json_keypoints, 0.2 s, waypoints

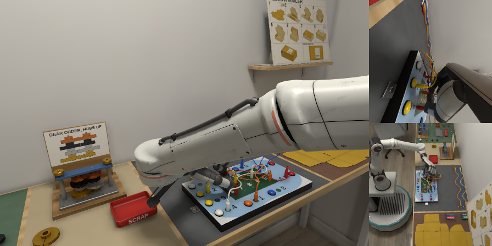R 535 -72 54, -27 -77 -57, 90 -41 13, 0, tips 24 54 154, 26 77 157, 9 62 104, -14 57 93, -30 56 84. Base. Camera 90 313 419, 84 -44 -31, -48 -88 -3
{"arm": {"points": [567.9, 20.6, 123.0, 525.9, -67.9, 53.0, 543.9, -76.2, 55.6], "thumb": [24.2, 54.1, 154.5], "index": [26.2, 76.8, 156.8], "middle": [9.1, 61.7, 104.5], "ring": [-14.1, 57.1, 93.2], "little": [-30.1, 55.6, 84.2]}, "base": [0.0, 0.0, 0.000]}

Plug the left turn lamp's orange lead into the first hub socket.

{"arm": {"points": [567.8, 20.5, 122.9, 525.8, -68.1, 53.0, 543.8, -76.4, 55.5], "thumb": [26.2, 67.1, 148.5], "index": [29.2, 64.8, 149.8], "middle": [9.0, 60.7, 100.0], "ring": [-14.1, 57.1, 89.8], "little": [-29.0, 55.5, 80.7]}, "base": [-0.1, 0.1, 0.000]}
